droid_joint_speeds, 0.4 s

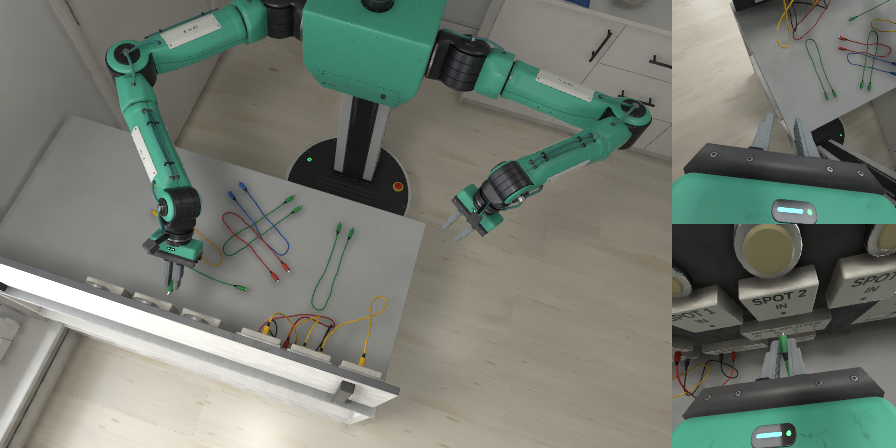R joints 95 42 -98 86 62 -58 54, 799 -258 281, 64 1 -77, 0 -100 -1, 12. L joints 113 82 -102 127 99 -73 11, 475 342 323, 27 -29 -92, -57 -82 9, 31. Torso joints 726. Base. Camera 1031 149 1468, -39 -7 -92, -30 95 6

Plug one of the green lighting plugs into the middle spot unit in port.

[0.00, 0.00, 0.00, 0.00, 0.00, 0.00, 0.00, 1.00, 0.00, 0.00, 0.00, 0.00, 0.00, 0.00, 0.00, 0.72, 0.000, 0.000, 0.000, 0.000]
